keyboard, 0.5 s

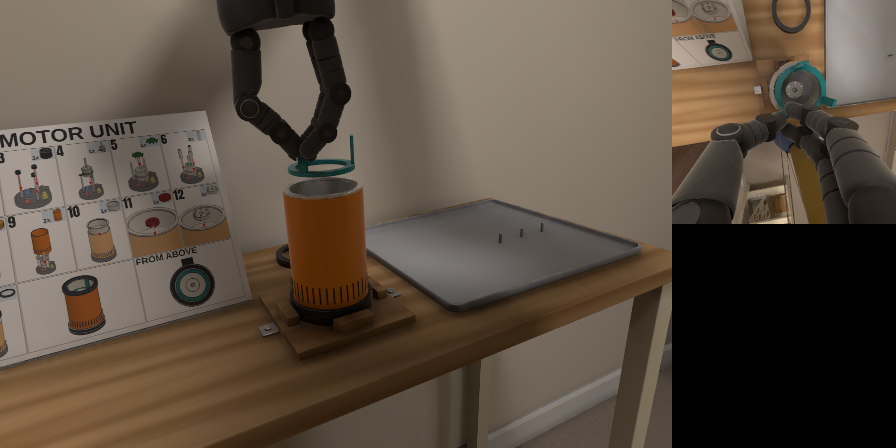R -44 66 485, 7 99 13, 96 -10 25, 0, tips 0 -7 176, 15 9 178, -15 5 177. Base. Camera 307, -2 32 95, 100 7 0

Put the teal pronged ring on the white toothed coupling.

> a4 f19 w1 e4
